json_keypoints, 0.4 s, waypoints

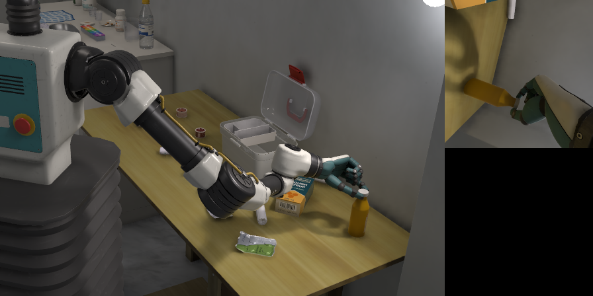R 356 -724 131, -24 -88 -41, 97 -26 0, 13, tips 15 28 125, 15 68 126, 6 43 74, -10 40 66, -21 39 60. Camera -1107 -666 965, 87 19 -46, 23 -97 4
{"arm": {"points": [384.3, -617.8, 180.2, 340.1, -719.4, 131.4, 371.6, -727.9, 131.6], "thumb": [15.2, 28.1, 124.8], "index": [15.2, 68.1, 125.6], "middle": [5.8, 43.3, 74.3], "ring": [-9.7, 40.2, 66.0], "little": [-21.4, 39.0, 59.5]}}

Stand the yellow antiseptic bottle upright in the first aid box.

{"arm": {"points": [384.4, -617.8, 180.1, 346.3, -721.1, 131.4, 365.6, -726.3, 131.4], "thumb": [16.1, 44.5, 119.1], "index": [17.1, 52.3, 120.8], "middle": [5.8, 43.3, 71.3], "ring": [-9.7, 40.2, 63.0], "little": [-20.4, 39.0, 56.5]}}
